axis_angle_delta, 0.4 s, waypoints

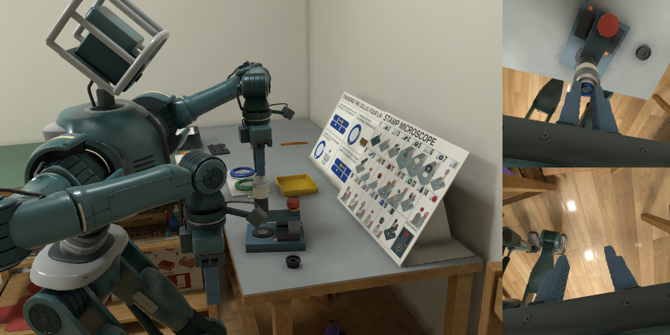R 342 -321 149, 0 -1 -100, 31 -95 1, 47. L 350 121 202, 0 1 -100, 37 -93 -1, 15. Base. Camera 566 -1007 616, -19 92 -33, 98 19 -5

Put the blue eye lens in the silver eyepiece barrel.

right position: 0.0 0.0 0.0
left position: 0.0 0.0 0.0; gripper: 3.0
base: 0.0 0.0 0.0
